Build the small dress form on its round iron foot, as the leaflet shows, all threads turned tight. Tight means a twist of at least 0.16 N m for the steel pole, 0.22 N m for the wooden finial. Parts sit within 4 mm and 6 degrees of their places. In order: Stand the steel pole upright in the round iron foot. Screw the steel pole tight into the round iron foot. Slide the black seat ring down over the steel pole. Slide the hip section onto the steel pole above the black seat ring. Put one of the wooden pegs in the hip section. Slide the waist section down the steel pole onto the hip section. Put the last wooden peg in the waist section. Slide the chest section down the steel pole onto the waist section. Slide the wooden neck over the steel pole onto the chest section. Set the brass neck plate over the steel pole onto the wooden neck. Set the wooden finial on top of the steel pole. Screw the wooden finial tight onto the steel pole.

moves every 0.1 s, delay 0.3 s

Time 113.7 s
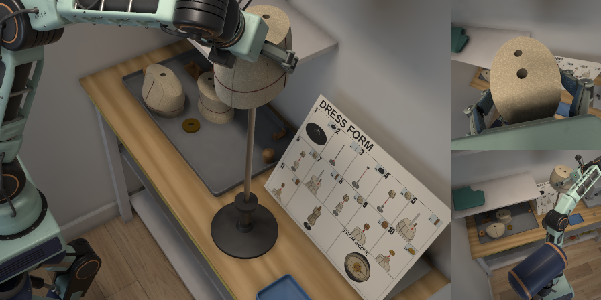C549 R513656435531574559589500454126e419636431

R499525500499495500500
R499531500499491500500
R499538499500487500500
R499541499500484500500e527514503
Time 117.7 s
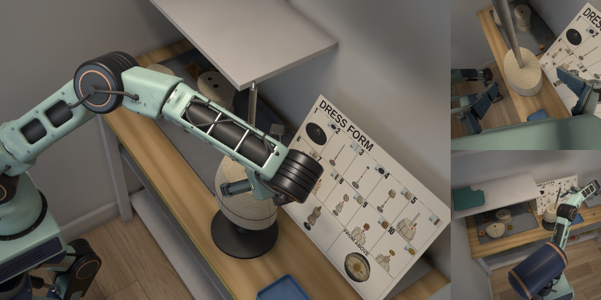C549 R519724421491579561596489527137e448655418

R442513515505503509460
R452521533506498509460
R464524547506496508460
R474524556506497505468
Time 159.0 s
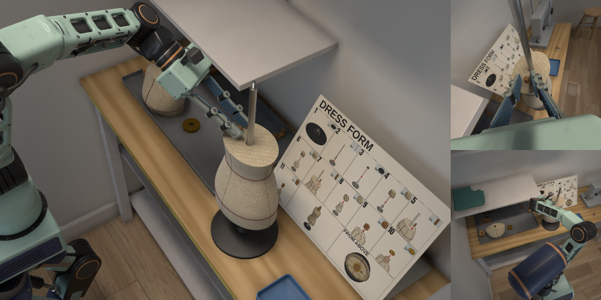C549 R506707442570562464455500411026e410634399

R475494517498490501500
R473500521497486502540
R476506523496483502540
R480512526497482502540
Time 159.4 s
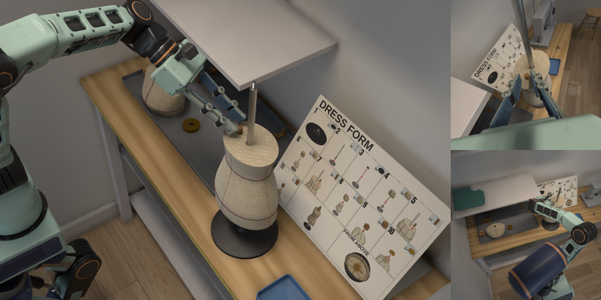C549 R502705445571562467458499409029e408633397

R483516528498482503540
R486519529499482503540
R488521530500482502540
R489522531500482502540
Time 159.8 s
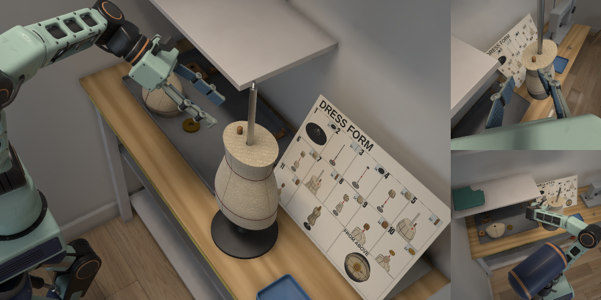C549 R492707455576562482481494402069e409636389

R490523533501481502527e510505498
R492523533502481502500
R492523532502482502500
R492523532502482502500
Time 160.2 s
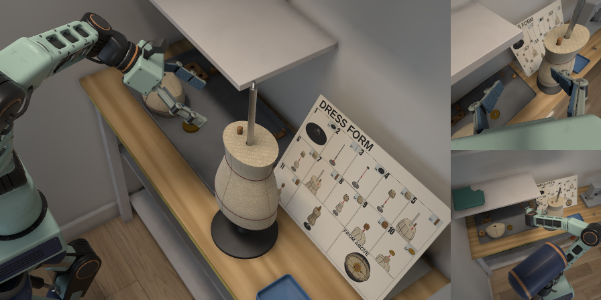C549 R486716468576564501508492401125e413638387

R492522531502481502500
R492522530503481501500
R492521529503481501500
R491519528502482501500
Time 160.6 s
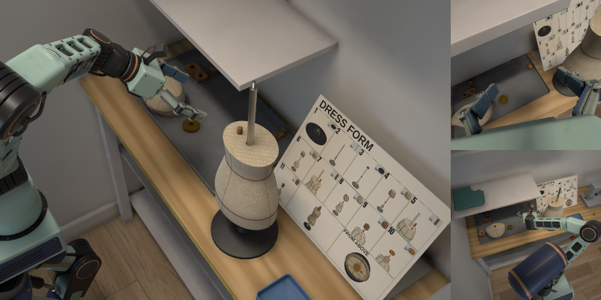C549 R482726482572566523535494407138e419640388

R491518526502482501500
R490518526502481500500
R490517524502482500500
R490516523502482500500
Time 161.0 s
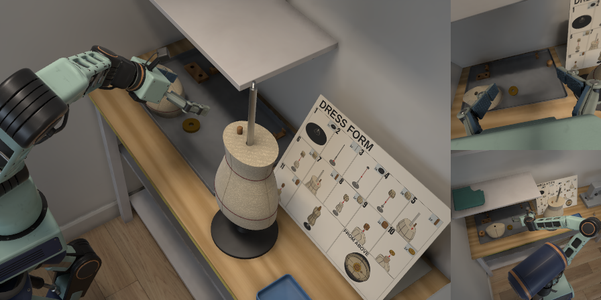C549 R479735495561566543560497420138e428645388

R490515522502481500500
R489514521502482500500
R488513521502482500500
R488513520502482500500
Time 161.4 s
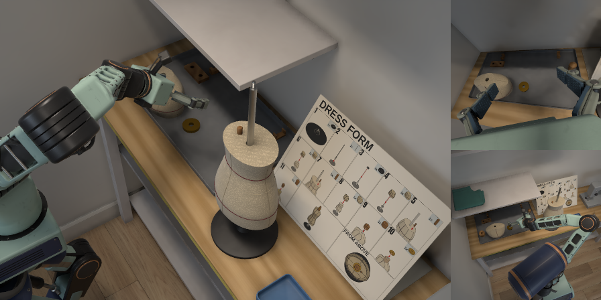C549 R474742506547565560579499439138e439654387

R488513519502482500500
R488513519502482500500
R488512518501482499500
R489511518501482499500
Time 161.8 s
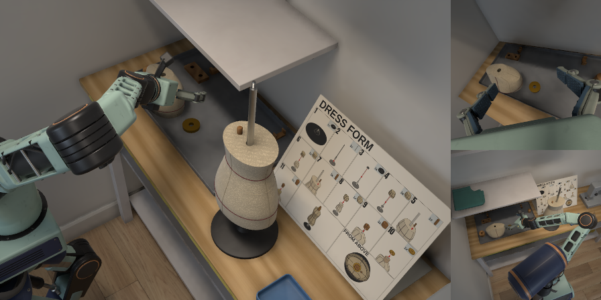C549 R469749515529563572593500463138e446661388

R489510519501482500500
R489510519501482500500
R490509519501482500500
R492509518500484500500
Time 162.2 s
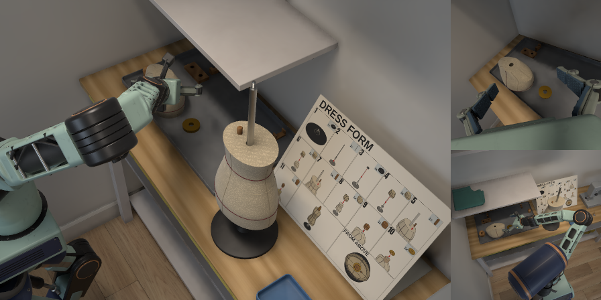C549 R464754523508562578600499490138e451663395

R495506514500488500500
R496503510500492500500
R499501505500496500500
R499501503
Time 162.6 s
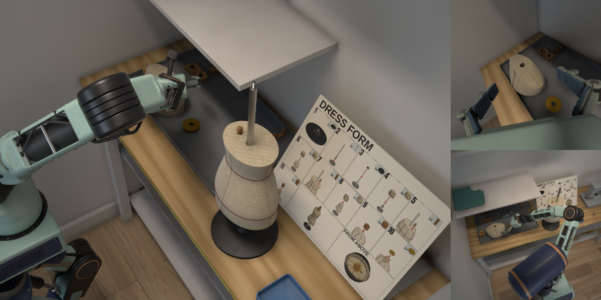C549 R460758531487561578599499517138e453662409

hold
R500500500
hold
hold
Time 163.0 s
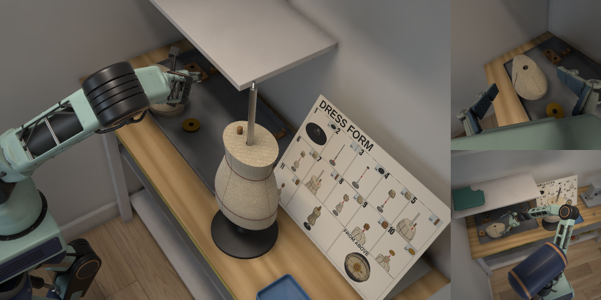C549 R459759534481561577597499525138e454662414

hold
R499509505499497500500
R497518510497494500500
R496525514497493499500
R496527515497492499500
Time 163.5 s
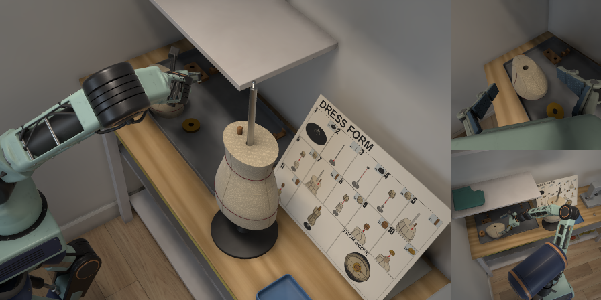C549 R459759535481561577597499525138e454662414

R495529515497492499500
R495529515497493498500
R496524511497494498500
R497518509498495499500
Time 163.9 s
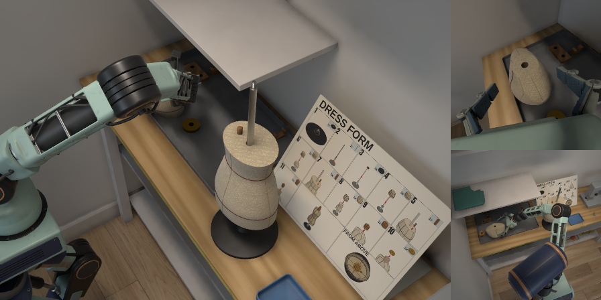C549 R457770541472564572593500537138e457667425

R498513507498497499500
R498510505499498499500
R499505502
hold
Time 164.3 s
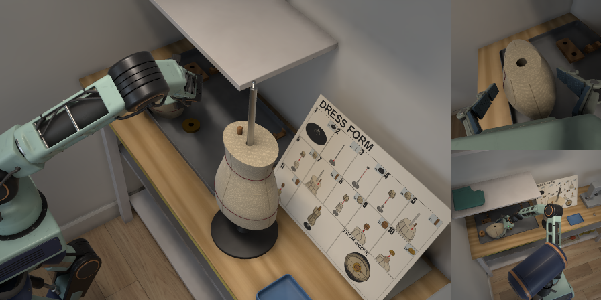C549 R455780546467567567589499545138e460674436

R500500500
R500500500500500500460
R500500500500500500460
R500500500500500500460
R500500500500500500460
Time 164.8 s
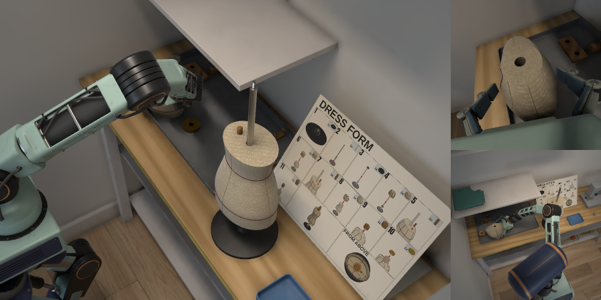C549 R455782547467568566589499546138e460675439

R500500500500500500460
R500500500500500500490
R500499500500500500490
R500494500500500500490
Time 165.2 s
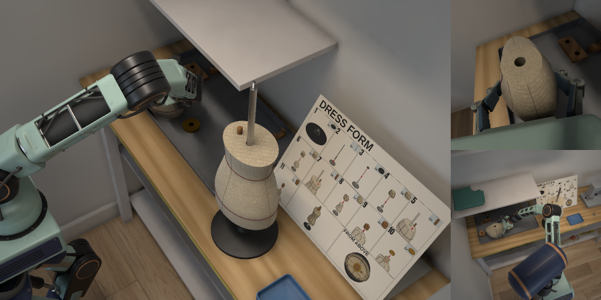C549 R455782547467568566589499546112e460676439

R500489500
R500491500
R500496500
hold
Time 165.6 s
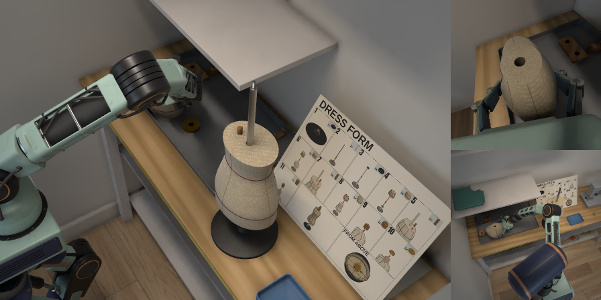C549 R455781547467568566589499546112e460675439

R500499500
R500498500500501500500
R498493498500504500500
R496487496500509500500
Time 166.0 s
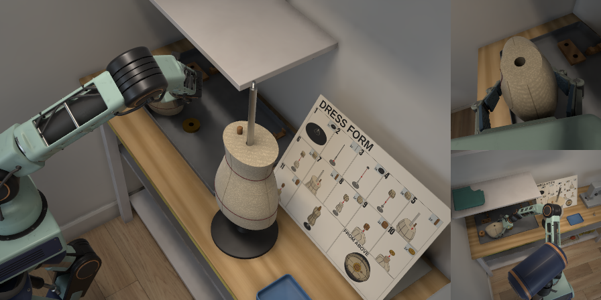C549 R455779547467568566589499546112e459673438

R493483493500514500500
R492483491501517500500
R491482487501519501500
R491481485500520501500
